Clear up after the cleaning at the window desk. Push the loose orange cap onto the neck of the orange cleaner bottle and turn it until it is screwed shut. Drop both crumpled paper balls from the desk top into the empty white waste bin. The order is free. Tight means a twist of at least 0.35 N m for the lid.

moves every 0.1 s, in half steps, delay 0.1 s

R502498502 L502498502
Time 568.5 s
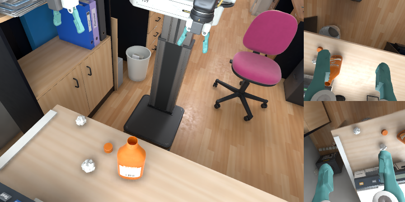C547 R442576400500600500593500462072e477485459 L543580395500600500592500462072e568472445

R498498494494502504500
R494500484484504508500
R490500472472508514500
R486500460464510518500
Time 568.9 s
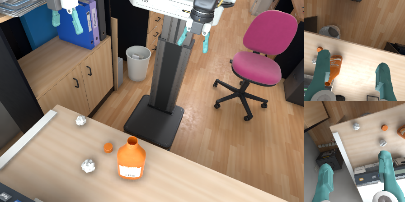C547 R440576396495599490591501460072e478484460 L543580395500600500592500462072e568472445

R486498460464510516500
R488500468468508514500
R494498482480504508500
R498498492490502504500
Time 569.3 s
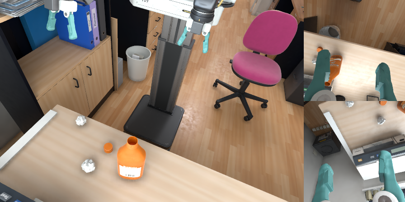C547 R438576389485595471589500455072e479483461 L543580395500600500592500462072e568472445

hold
hold
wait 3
R502496504
hold
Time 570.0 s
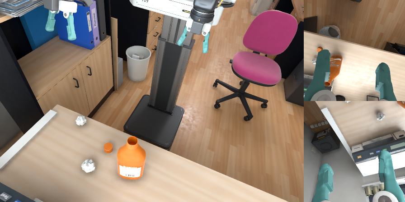C547 R438576389485594470589500454072e479483461 L543580395500600500592500462072e568472445

R502498504
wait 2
R502498502
R502500502 L500500502
R502504502e500508498 L500506502e500508498
R502512502e500516500 L500514502e500516498
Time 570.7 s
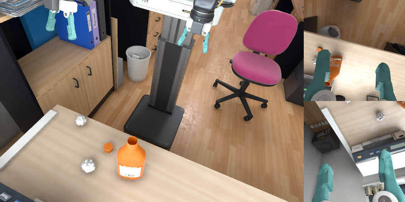C547 R438576389485594470589500454072e479483461 L543581395500600500592500462072e568473444

R502520502e500524500 L502520502e500524500
R500526502e500530500 L502526502e500528500
R500534502e500536498 L502534502e500536500
R500540502e500542498 L500540502e498542498
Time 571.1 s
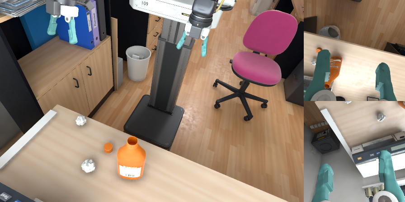C547 R438581389485594470589500454072e479489461 L543585395500600500592500462072e568478444

R502546502e500546498 L500546502e498546496
R502552502e498550496 L502552502e496548492
R502552502e498548496 L502552502e496548492
R500546504e498546498 L500546502e498546496
